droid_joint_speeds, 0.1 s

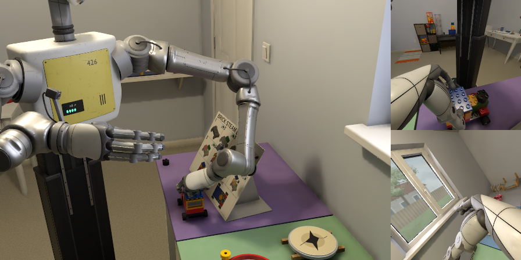R joints 34 48 -9 111 -112 41 -109, 635 -120 556, 22 94 -25, 97 -18 17, 104, tips 9 -10 133, 25 112 135, 7 113 135, -11 113 131. L joints 56 60 -103 93 -58 66 95, 319 270 108, -46 27 -84, 48 88 2, 34, tips 14 -16 126, 17 -84 126, 7 -49 68, -11 -47 60. Torso joints 828. Base. Camera 1247 -518 879, -69 60 -40, 67 74 -4

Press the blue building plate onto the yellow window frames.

[0.00, 0.00, 0.00, 0.00, 0.00, 0.00, 0.00, 0.00, 0.000, 0.000, 0.000, 0.000, 0.000, 0.000, 0.000, 0.000, 0.000, 0.000, 0.000, 0.000, -0.01, 0.00, 0.00, -0.02, 0.00, 0.00, -0.01, 0.82, 0.000, 0.000, 0.000, 0.000, 0.000, 0.000, 0.000, 0.000, 0.000, 0.000, 0.000, 0.000, 0.000, 0.000, 0.000, 0.00]
